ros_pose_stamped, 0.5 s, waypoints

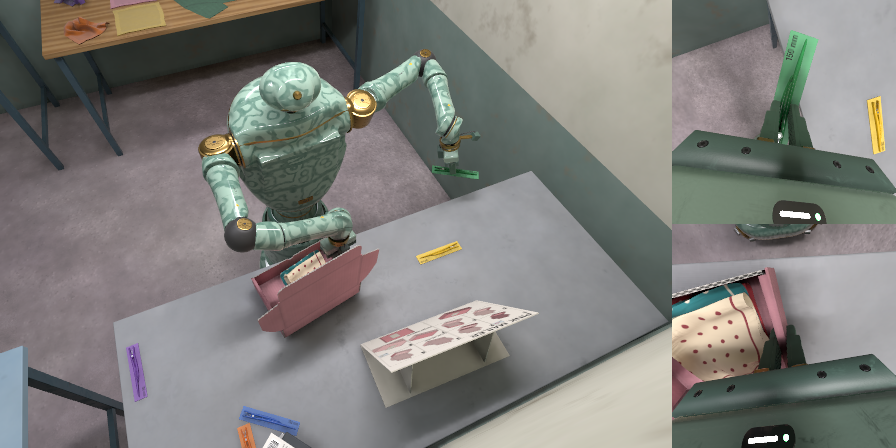R 421 2 853, 0 0 -100, -13 99 0, 9. L 320 522 941, 17 25 -95, 83 -56 0, 13. Base. Camera 992 -298 2039, -49 25 -84, 44 90 1
right_pose: {position: {x: 0.4213, y: 0.0021, z: 0.8533}, orientation: {x: 0.063, y: -0.998, z: 0.001, w: 0.000}}
right_gripper: {position: 0.0091}
left_pose: {position: {x: 0.3200, y: 0.5221, z: 0.9411}, orientation: {x: -0.873, y: -0.463, z: -0.134, w: 0.073}}
left_gripper: {position: 0.0133}
base: {forward: 0.0000, left: 0.0000, turn_left: 0.000}

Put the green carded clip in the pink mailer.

right_pose: {position: {x: 0.4528, y: 0.0346, z: 0.8533}, orientation: {x: 0.011, y: -1.000, z: -0.001, w: -0.001}}
right_gripper: {position: 0.0064}
left_pose: {position: {x: 0.3198, y: 0.5221, z: 0.9413}, orientation: {x: -0.873, y: -0.463, z: -0.134, w: 0.073}}
left_gripper: {position: 0.0107}
base: {forward: 0.0000, left: -0.0001, turn_left: 0.000}
